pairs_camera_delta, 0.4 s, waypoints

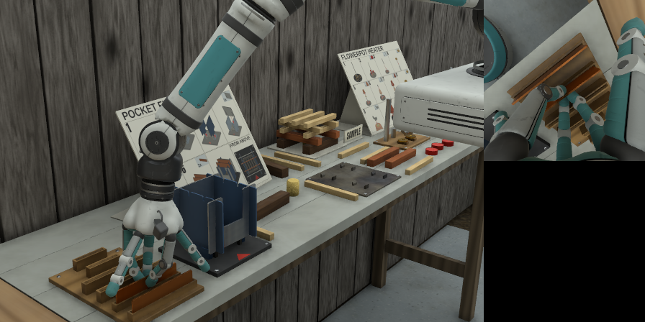R -169 209 1107, -13 98 16, -76 -20 62, 1, tips 0 -8 147, 109 -35 132, 7 7 148, -5 6 149, -110 -36 132. Base. Camera 596, -1 -95 -32

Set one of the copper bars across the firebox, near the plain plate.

position x=+0 y=-8 z=-3 rotation rx=-0.1 ry=+0.0 rz=+0.0 grip=-1 thumb thumb_x=+0 thumb_y=+10 thumb_z=-5 index index_x=-9 index_y=+3 index_z=+8 middle middle_x=-7 middle_y=-7 middle_z=-6 ring ring_x=+8 ring_y=-9 ring_z=-7 little little_x=+11 little_y=+4 little_z=+8 | base forward=+0 left=+0 turn_left=+0.0
